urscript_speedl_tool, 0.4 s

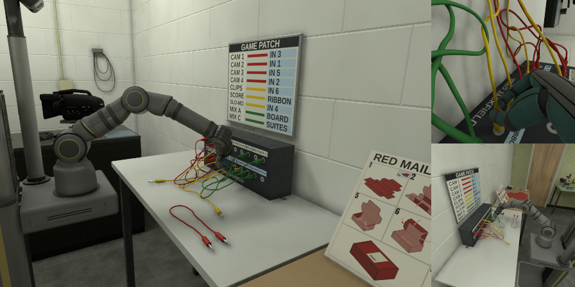R 69 385 1129, 61 75 26, -57 18 80, 0, tips 14 30 103, 14 47 105, 5 37 61. Base. Camera 459, 0 24 97, 100 -1 0

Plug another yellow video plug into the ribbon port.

speedl(in_tool([-0.012, -0.005, 0.009, 0.00, 0.00, 0.00]), a=5)
rq_move(255)
set_thumb([-0.001, 0.003, 0.000])
set_index([0.000, -0.007, -0.003])
set_middle([0.000, 0.001, -0.010])
set_base([0.000, 0.000, 0.000])
